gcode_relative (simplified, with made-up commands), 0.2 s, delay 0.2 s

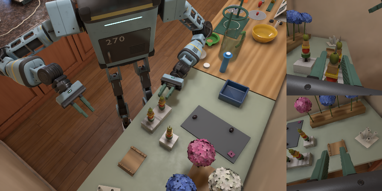R 449 -243 290, 67 47 -58, 57 -82 0, 24. L 373 105 148, 68 -73 0, -73 -68 -9, 31. Base. Camera 941 -107 972, -59 11 -80, 28 96 -7

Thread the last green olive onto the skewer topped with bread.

T2 G91 G1 X-20.7 Y22.2 Z18.1 A0.0 B0.0 C0.0 S70.1
